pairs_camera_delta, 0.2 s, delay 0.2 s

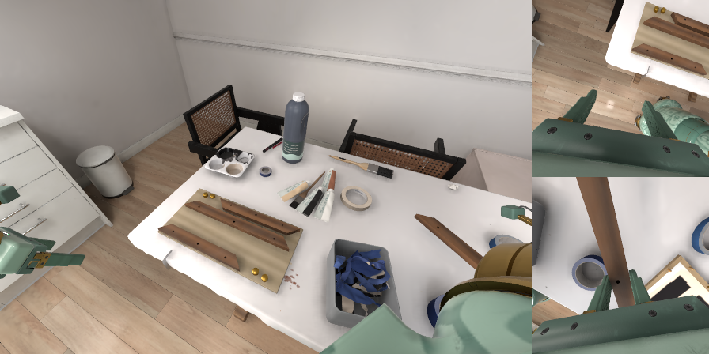R 516 221 473, -1 70 71, 89 -32 33, 32. L -429 157 450, 14 38 91, 94 25 -25, 80. Base. Head -29 44. Camera 1364, 0 -72 -69

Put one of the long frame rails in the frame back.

R: position x=+71 y=+42 z=-19 rotation rx=-0.4 ry=+17.7 rz=+17.3 grip=-31 | L: position x=+0 y=+0 z=+0 | base forward=+0 left=+0 turn_left=+0.0
